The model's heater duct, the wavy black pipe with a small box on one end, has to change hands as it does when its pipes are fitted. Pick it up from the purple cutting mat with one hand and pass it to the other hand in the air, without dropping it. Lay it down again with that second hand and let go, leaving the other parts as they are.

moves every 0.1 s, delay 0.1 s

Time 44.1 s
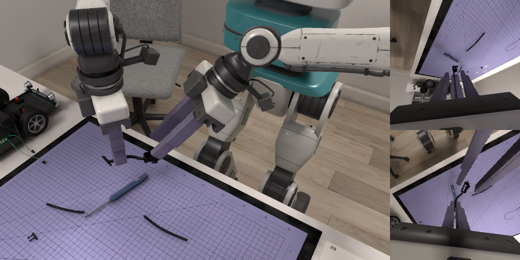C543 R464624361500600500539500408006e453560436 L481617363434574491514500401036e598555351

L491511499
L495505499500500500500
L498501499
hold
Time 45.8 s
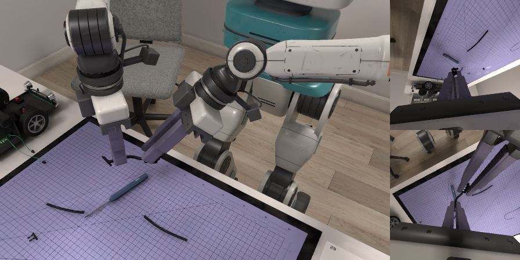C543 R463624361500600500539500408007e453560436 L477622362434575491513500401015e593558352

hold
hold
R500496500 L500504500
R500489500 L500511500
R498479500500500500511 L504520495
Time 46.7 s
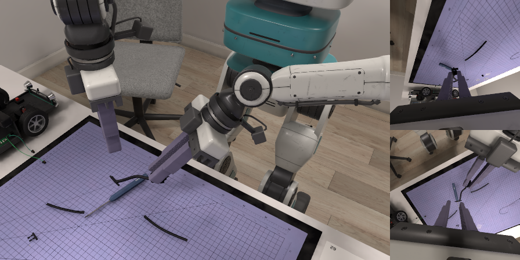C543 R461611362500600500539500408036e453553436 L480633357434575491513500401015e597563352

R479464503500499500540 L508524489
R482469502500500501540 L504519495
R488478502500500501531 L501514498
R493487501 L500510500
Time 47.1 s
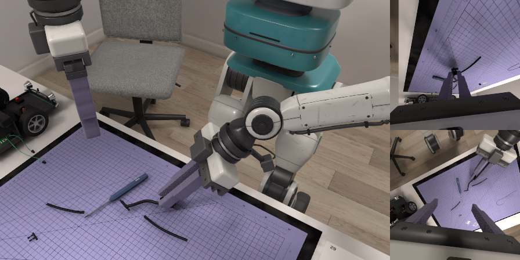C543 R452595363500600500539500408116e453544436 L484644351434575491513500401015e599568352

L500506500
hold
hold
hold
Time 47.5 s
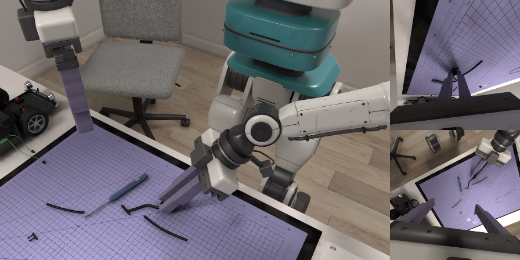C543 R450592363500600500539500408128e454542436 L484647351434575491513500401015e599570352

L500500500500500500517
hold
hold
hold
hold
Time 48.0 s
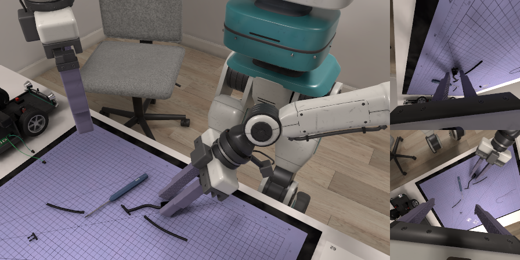C543 R450592363500600500539500408128e454543436 L484647351434575491513500401032e599570352

hold
L500498500
L500494500
L500485500
L500474501
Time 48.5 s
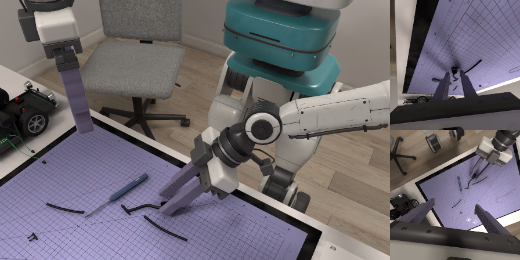C543 R450592363500600500539500408128e454543436 L485645351434575491513500401032e599569352

L502465504500500500539
L505462507500500500500
L506462510500500500540
L507463512500500500540
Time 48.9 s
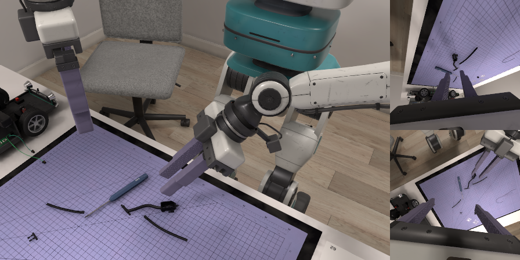C543 R450592363500600500539500408128e454543436 L486627354434574491514500401051e603560351

L506469511500500500540
L504478508500500500540
L502487504501500500540
L501495501501500500540
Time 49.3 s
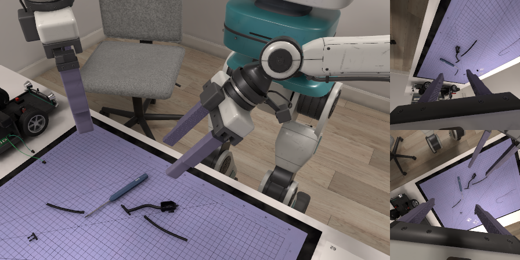C543 R450592363500600500539500408128e454543436 L488617357434574491514500401072e606554351

L500500500500500500540
L500501500500500500539
hold
L500500500
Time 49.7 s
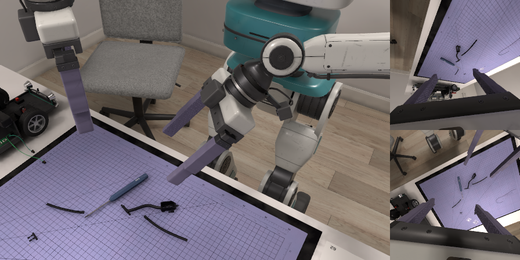C543 R450592363500600500539500408128e454543436 L488617357434574491514500401122e606554351

hold
hold
hold
hold
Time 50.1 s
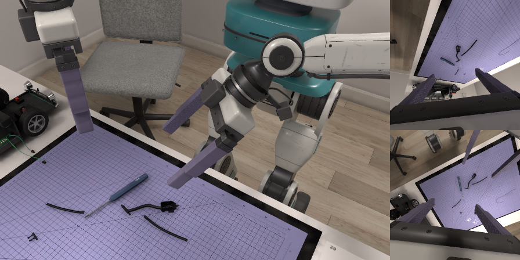C543 R450592363500600500539500408128e454543436 L488617357434574491514500401127e606554351

hold
hold
hold
hold
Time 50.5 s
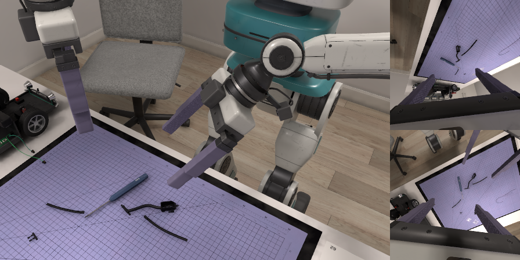C543 R450592363500600500539500408128e454543436 L488617357434574491514500401127e606554351

done
